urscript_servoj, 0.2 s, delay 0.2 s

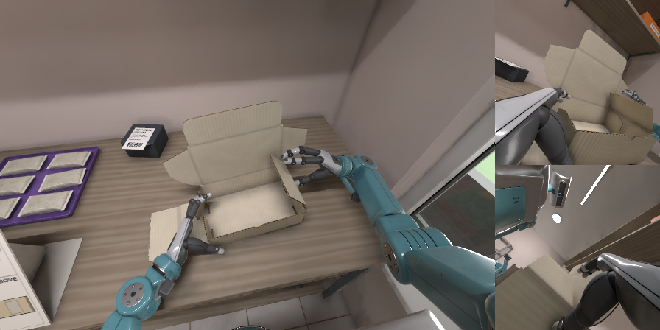R joints 34 21 2 53 124 -102 -95, 476 -205 128, 6 94 -33, 3 33 94, 96, tips 16 -8 123, 21 106 124, 4 106 125. L joints -7 13 -23 106 96 -19 -21, 399 3 61, 17 -96 -24, -96 -11 -25, 96, tips -22 11 113, 21 -129 107, -3 -137 104. Torso joints 303. Base. Head -11 48. Camera 147 -16 557, 66 -13 -74, -20 -98 0
servoj([0.5869, 0.3620, 0.0402, 0.9225, 2.1658, -1.7870, -1.6496]) # right
rq_move(0) # right
set_thumb([0.016, -0.008, 0.123]) # right
set_index([0.021, 0.106, 0.124]) # right
set_middle([0.004, 0.106, 0.125]) # right
servoj([-0.1256, 0.2223, -0.3962, 1.8482, 1.6811, -0.3368, -0.3726]) # left
rq_move(0) # left
set_thumb([-0.022, 0.011, 0.113]) # left
set_index([0.021, -0.129, 0.107]) # left
set_middle([-0.003, -0.137, 0.104]) # left
set_torso([0.303])
set_base([0.000, 0.000, 0.0000])
set_head([-0.1993, 0.8341])

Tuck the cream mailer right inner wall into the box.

servoj([0.5857, 0.3608, 0.0407, 0.9240, 2.1670, -1.7862, -1.6487]) # right
set_thumb([0.017, -0.007, 0.124]) # right
servoj([-0.1252, 0.2210, -0.3958, 1.8379, 1.6890, -0.3373, -0.3537]) # left
set_thumb([-0.021, 0.010, 0.114]) # left
set_index([0.021, -0.130, 0.107]) # left
set_middle([-0.009, -0.135, 0.104]) # left
set_base([0.000, 0.000, 0.0005])
set_head([-0.1979, 0.8337])
